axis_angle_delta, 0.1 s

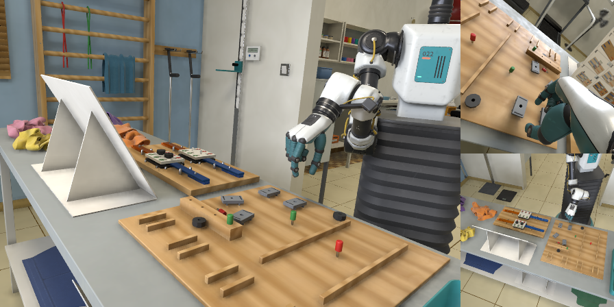R 531 -286 92, 0 0 -100, 82 -57 1, 24, tips 15 20 124, 15 74 125, 6 43 74, -10 40 66, -22 40 59. Base. Camera 1323 -158 315, -90 -37 -24, -39 92 7

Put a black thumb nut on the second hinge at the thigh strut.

position: 0.1 0.2 0.0; rotation: -0.82 0.53 -0.23 0.1; gripper: 2.4; thumb: 0.0 0.0 0.0; index: 0.0 0.0 -0.1; middle: 0.0 0.0 0.0; ring: 0.0 0.1 -0.1; little: 0.0 0.0 -0.1
base: 2.4 4.6 -2.2
